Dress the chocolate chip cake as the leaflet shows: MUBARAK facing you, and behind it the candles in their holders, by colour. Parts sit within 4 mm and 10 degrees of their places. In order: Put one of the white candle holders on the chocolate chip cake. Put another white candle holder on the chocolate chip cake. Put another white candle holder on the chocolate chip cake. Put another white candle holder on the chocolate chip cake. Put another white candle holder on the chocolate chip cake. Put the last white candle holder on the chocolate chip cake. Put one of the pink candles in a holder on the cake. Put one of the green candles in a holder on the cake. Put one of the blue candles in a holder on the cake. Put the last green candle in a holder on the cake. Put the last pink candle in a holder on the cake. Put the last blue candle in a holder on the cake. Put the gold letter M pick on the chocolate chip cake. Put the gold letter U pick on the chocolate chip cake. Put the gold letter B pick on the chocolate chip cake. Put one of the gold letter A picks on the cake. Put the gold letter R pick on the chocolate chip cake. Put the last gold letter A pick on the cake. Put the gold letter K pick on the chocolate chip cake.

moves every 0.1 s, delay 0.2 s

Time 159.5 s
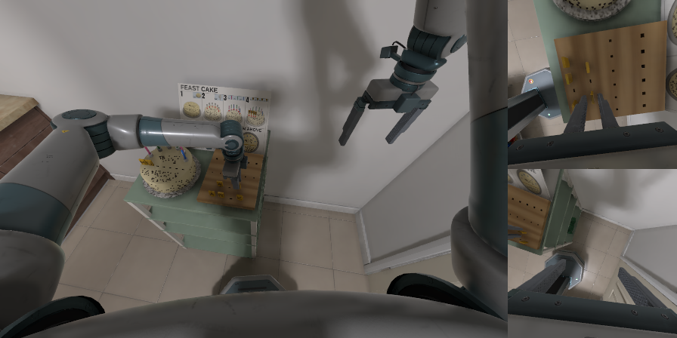C554 R576601347500600499600500506128e526476309 L479666351500600500516500599026e399579330

hold
hold
hold
L500499499500500500474
hold
hold
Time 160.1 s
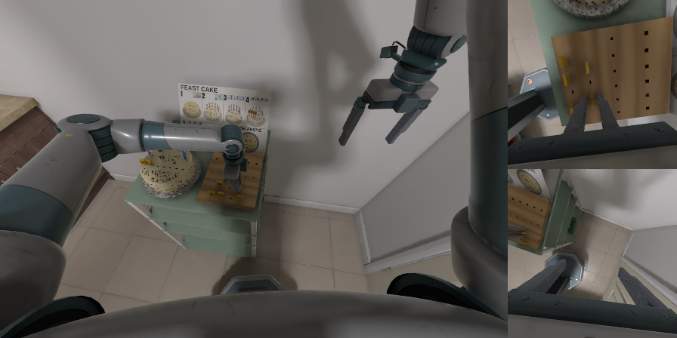C554 R576601347500600499600500506128e526476309 L479669351500600500516500599026e399581330

hold
L500493499
L500484499
L497472500e495481503
L493461501
L481457504
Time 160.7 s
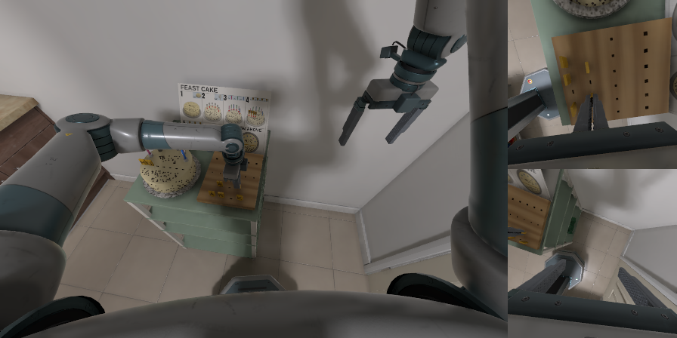C554 R576601347500600499600500506128e526476309 L479668351500600500516500599005e399580330

L465457506
L448463510
L438469512e450476478
L433476513e451479475
L432481514e452482472
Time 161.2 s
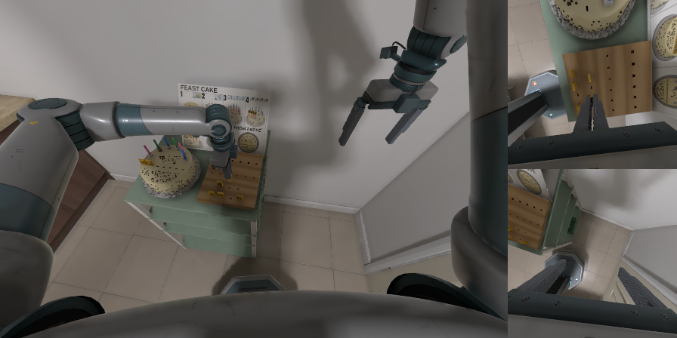C554 R576601347500600499600500506128e526476309 L469652353500600500516500599005e389570328

L432485514e456486471
L431488514
L431490515
L430493515
L430495515
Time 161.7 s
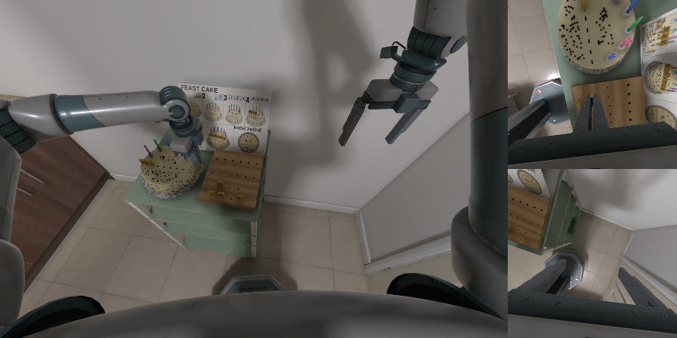C554 R576601347500600499600500506128e526476309 L441644359501600500516500599005e369562316

L430498514e473496472
L432501514e477496475
L435505514e481498478
L445509512e487503484
L459512508e493505491
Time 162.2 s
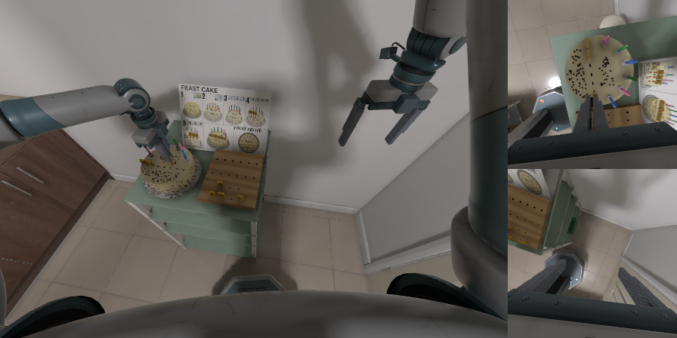C554 R576601348500600500600500506128e527476309 L412643366501600500516500599005e356561303

L475511504
L489507502
L497502500
hold
hold
